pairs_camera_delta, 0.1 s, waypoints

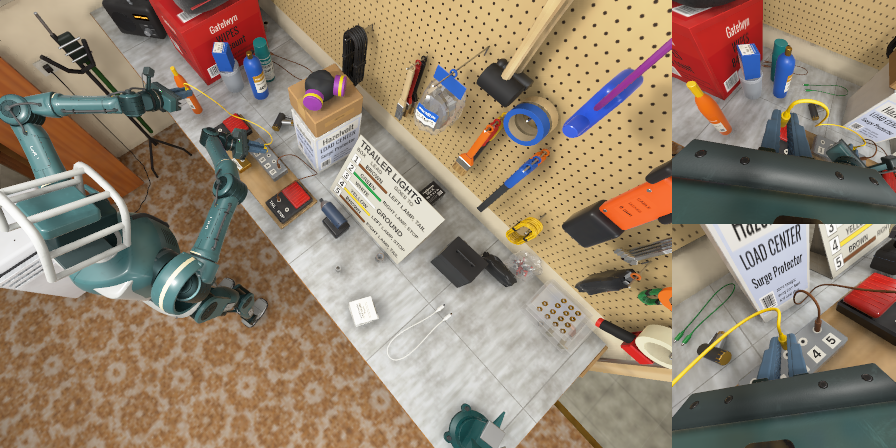R -294 -304 1320, 82 6 57, 15 94 -31, 10. L -529 -468 1159, 47 -49 74, 82 55 -16, 11. Base. Camera 1274, 0 -32 -95

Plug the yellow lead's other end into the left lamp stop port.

R: position x=+21 y=+23 z=+5 rotation rx=+0.5 ry=-0.1 rz=-0.6 grip=-10 | L: position x=+0 y=+0 z=-1 rotation rx=+0.1 ry=+0.2 rz=+0.4 grip=-10 | base forward=+0 left=-1 turn_left=+0.0
